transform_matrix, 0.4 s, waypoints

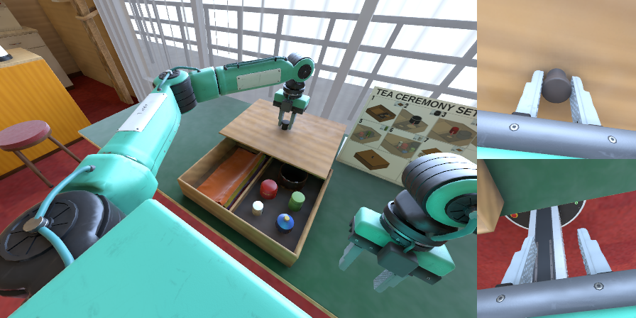R 310 -106 155, -30 -1 -95, -1 -100 1, 49. L 697 207 143, 1 0 -100, -1 -100 0, 31. Base. Camera 123 45 534, 58 39 -72, 55 -83 0
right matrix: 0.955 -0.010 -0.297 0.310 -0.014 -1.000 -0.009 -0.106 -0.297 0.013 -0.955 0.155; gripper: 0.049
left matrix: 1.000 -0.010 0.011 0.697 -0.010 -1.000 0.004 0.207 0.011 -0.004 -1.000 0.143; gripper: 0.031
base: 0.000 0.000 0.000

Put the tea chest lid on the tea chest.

left matrix: 1.000 -0.021 0.004 0.539 -0.021 -1.000 -0.007 0.201 0.005 0.007 -1.000 0.142; gripper: 0.000
